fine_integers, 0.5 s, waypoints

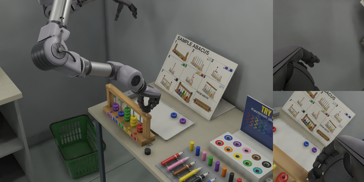R 259 -404 194, 0 0 -100, 94 35 0, 20, tips 15 28 124, 22 63 125, 5 63 125, -12 43 56, -28 40 51. L 425 337 290, 0 0 -100, -100 0 0, 96, tips 15 12 123, 26 -105 124, 5 -106 125, -16 -106 122, -40 -102 103. Base. Camera -206 -1510 1073, 29 78 -55, 93 -36 0
25882,-40359,19375,17973,25758,-4,2006,1466,2804,12411,2188,6309,12539,500,6311,12494,-1180,4315,5583,-2769,3988,5087,42525,33741,29002,-22215,22211,2,9600,1502,1197,12309,2592,-10542,12444,500,-10618,12530,-1611,-10633,12168,-3972,-10202,10319,0,0,0

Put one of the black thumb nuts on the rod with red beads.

25590,-40199,17724,17980,25764,-13,533,1665,4479,11917,2088,5301,12233,500,5723,12263,-1172,4323,5585,-2747,3995,5081,42534,33749,29011,-22216,22211,-3,9600,1500,1194,12310,2591,-10540,12445,500,-10616,12531,-1612,-10633,12168,-3972,-10201,10319,-7,1,1
